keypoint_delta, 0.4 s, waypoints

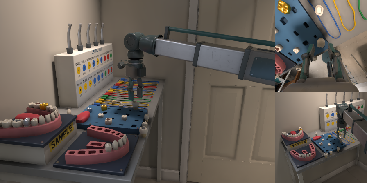R -11 304 922, 0 100 1, 69 0 72, 39. Base. Camera 1241, 0 30 96, 100 1 0

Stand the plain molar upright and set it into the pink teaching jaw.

R500528500496500502504501494
